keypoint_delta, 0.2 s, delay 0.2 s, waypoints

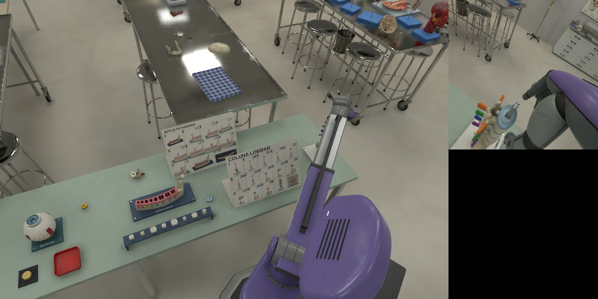R 650 1054 1123, -9 98 19, 91 0 42, 38, tips 15 8 122, 16 86 123, 6 36 86, -9 31 78, -18 32 69. Base. Camera 1390, 2 76 65, 100 -3 0

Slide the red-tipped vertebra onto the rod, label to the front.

R438491445497498517511498503t500497500i500503499m500500500r500500500l500501501 B500500500
